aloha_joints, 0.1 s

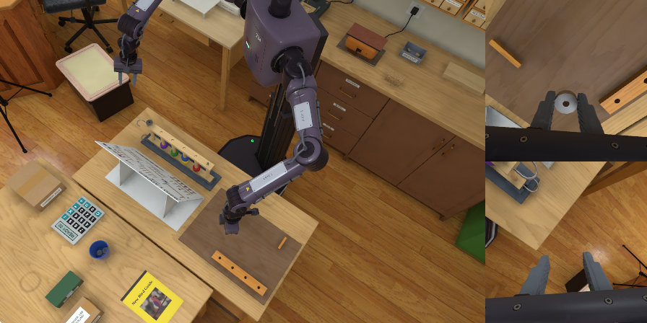R joints 99 36 -112 79 -62 3 -123, 621 -205 1108, 24 5 -97, 95 -22 22, 44. L joints 84 76 -119 81 -51 4 80, 421 519 958, 7 -1 -100, 29 96 1, 29. Torso joints 923. Base. Camera 641 886 2326, -25 -40 -88, -92 38 9
[1.458, 1.322, -2.070, 1.407, -0.888, 0.069, 1.396, 0.26, 1.724, 0.621, -1.954, 1.377, -1.091, 0.049, -2.149, 0.40, 0.923, 0.000, 0.000, 0.000]

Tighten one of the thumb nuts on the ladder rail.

[1.475, 1.423, -2.010, 1.642, -0.909, -0.053, 1.576, 0.00, 1.723, 0.531, -1.960, 1.340, -1.112, 0.112, -2.247, 0.40, 0.923, 0.000, 0.000, 0.000]
